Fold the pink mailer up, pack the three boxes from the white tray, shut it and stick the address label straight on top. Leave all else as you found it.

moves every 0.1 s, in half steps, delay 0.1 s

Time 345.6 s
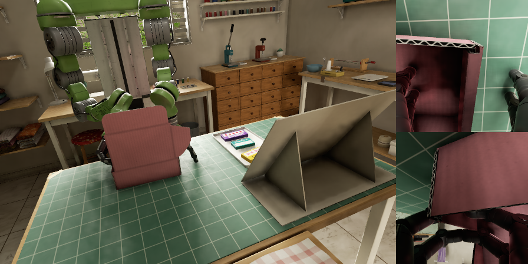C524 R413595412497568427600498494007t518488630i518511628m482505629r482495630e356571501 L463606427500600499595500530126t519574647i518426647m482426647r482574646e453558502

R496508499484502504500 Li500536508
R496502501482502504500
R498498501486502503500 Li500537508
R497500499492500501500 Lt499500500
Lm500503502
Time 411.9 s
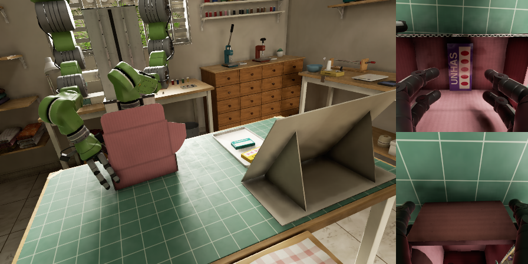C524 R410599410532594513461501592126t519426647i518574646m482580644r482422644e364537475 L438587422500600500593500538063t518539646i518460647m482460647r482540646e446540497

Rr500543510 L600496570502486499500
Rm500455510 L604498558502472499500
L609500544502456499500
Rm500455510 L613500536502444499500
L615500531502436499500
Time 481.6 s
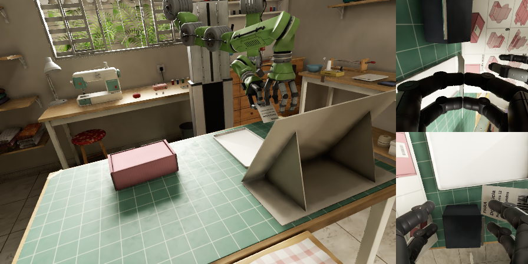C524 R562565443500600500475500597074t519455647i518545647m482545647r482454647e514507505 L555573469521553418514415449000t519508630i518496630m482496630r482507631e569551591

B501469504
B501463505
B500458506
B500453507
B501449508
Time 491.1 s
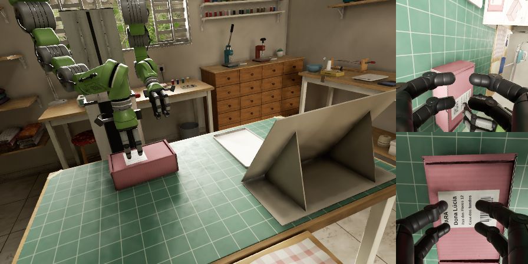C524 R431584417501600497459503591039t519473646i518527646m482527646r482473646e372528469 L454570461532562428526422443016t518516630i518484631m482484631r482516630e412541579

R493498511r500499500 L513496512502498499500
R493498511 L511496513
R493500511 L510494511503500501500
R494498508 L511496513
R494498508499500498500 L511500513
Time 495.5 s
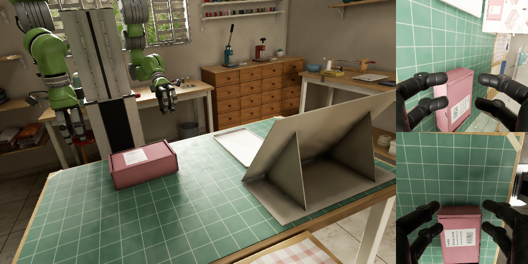C524 R395561406500600500459500591059t519462647i518537647m482537647r482463647e355521468 L461567466532564430526423441036t518527632i518474631m482474631r482526631e405542576

R499490503t500483500i500519500m500519500r500481500e499482503 L499492503t500515513i500483513m500483513r500517513e502510495
R499490503t500482500i500518500m500518500r500482500 L499490503t500516508i500483507m500483507r500517507
R499488503t500482499i500518499m500518499r500482499 L498488501t500516503i500481503m500481503r500519503
R498488501t500484498i500518497m500518497r500482497 L500490500t500520501i500481501m500481501r500519501
R498490501t500484495i500518494m500518494r500482494 L501490502t500520500i500481500m500481500r500519500
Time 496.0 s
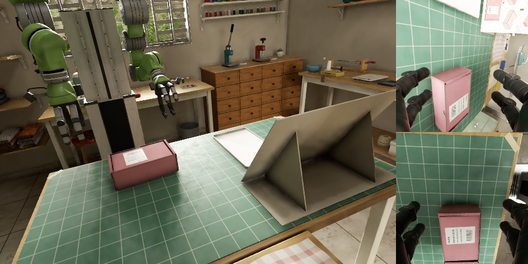C524 R395558406500600500459500591123t519430647i518569647m482569647r482431647e355518468 L460565466532564430526423441096t518555646i518443647m482443647r482557646e405544575

Rt500484492i500518491m500517490r500482491 Lt500516500i500486500m500486500r500514500
Rt500483488i500518488m500518488r500482488
Rt500482486i500520487m500520487r500480487 Lm500498500
Rt500486488m500515490
Rt500493493
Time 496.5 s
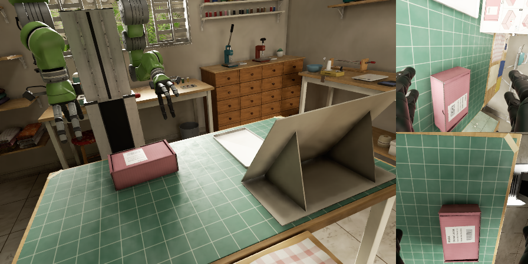C524 R395557405500600500459500591126t519403631i518597632m482598632r482403632e355517468 L461564466532564430526423441126t518574647i518426647m482426647r482574646e405544575

hold
Rr500499499
R499498503
hold
hold
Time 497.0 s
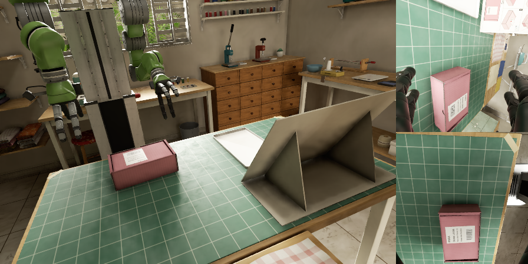C524 R395557405500600500459500591126t519400627i518602629m482602629r482398629e355517468 L461564466532564430526423441126t518574647i518426647m482426647r482574647e405544575

hold
hold
hold
hold
hold
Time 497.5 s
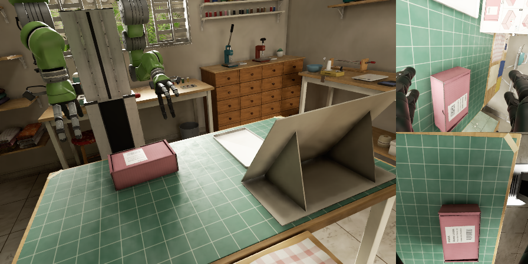C524 R395557406500600500459500591126t519400627i518602629m482602629r482398629e355517468 L461564466532564430526423441126t518574647i518426647m482426647r482574647e405544575

done
